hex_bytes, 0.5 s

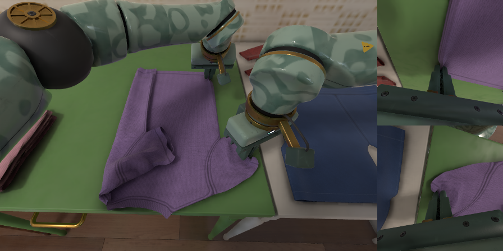R 122 333 185, 0 100 0, -90 0 -45, 3. L 63 335 465, 1 90 44, -100 1 0, 3. Base. Head 0 52. Camera 1153, 0 79 61, 100 0 0

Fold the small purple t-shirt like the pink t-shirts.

74697B65F8097ED986FBB7E681B7C98707FF7E7FC0800800800800800
